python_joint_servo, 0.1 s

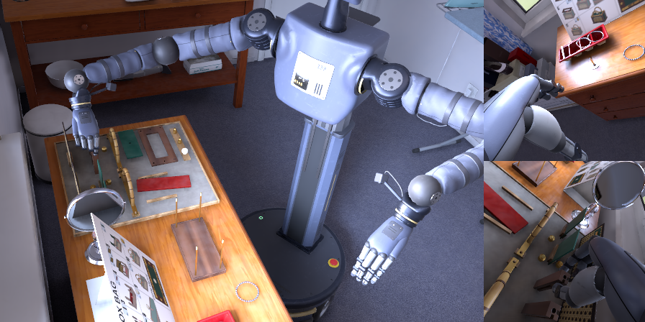R joints 47 55 -38 49 100 -78 -81, 559 -493 112, 0 0 -100, 51 86 0, 8, tips 15 30 124, 15 63 126, 6 43 75, -10 40 66, -21 39 60. L joints 46 94 -56 117 76 -44 20, 461 419 223, 0 0 -100, -99 17 0, 96, tips 15 12 123, 21 -106 124, 4 -106 125, -13 -107 122, -28 -104 102. Torso joints 760. Base. Camera 1311 552 1202, -63 -40 -67, -60 79 9
right.servo_j([0.827, 0.967, -0.665, 0.862, 1.745, -1.356, -1.406])
right.gripper.move(0.008)
right.move_thumb(0.015, 0.030, 0.124)
right.move_index(0.015, 0.063, 0.126)
right.move_middle(0.006, 0.043, 0.075)
right.move_ring(-0.010, 0.040, 0.066)
right.move_little(-0.021, 0.039, 0.060)
left.servo_j([0.809, 1.644, -0.985, 2.037, 1.327, -0.769, 0.345])
left.gripper.move(0.096)
left.move_thumb(0.015, 0.012, 0.123)
left.move_index(0.021, -0.106, 0.124)
left.move_middle(0.004, -0.106, 0.125)
left.move_ring(-0.013, -0.107, 0.122)
left.move_little(-0.028, -0.104, 0.102)
torso.move(0.760)
base.move(0.000, 0.000, 0.000)

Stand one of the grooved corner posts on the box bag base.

right.gripper.move(0.000)
right.move_thumb(0.015, 0.034, 0.124)
right.move_index(0.015, 0.059, 0.126)
